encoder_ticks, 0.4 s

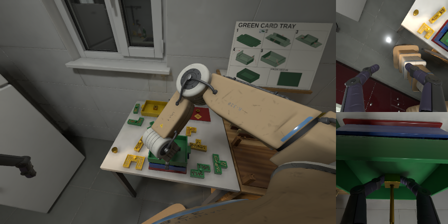R joints 93 -5 -135 104 -70 -28 146, 390 -188 899, 44 -26 -86, 54 84 2, 28, tips 0 -22 145, 0 22 146. L joints 130 38 -108 116 -83 31 -104, 341 266 1165, 0 0 -100, 0 -100 0, 59, tips 0 38 146, 0 -38 146. Torso joints 603. Base. Head -26 43. Camera 92 -35 1478, 66 -32 -68, -44 -90 0
3103,1988,510,3232,1253,1728,3711,28,0,-22,145,0,22,146,3526,2476,825,3371,1098,2399,860,59,0,38,146,0,-38,146,603,0,0,2048,1755,2537

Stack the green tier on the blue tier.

3057,1997,511,3193,1256,1697,3682,13,0,10,129,0,-24,119,3525,2476,824,3371,1099,2398,860,60,0,39,146,0,-38,147,604,0,0,2048,1755,2537
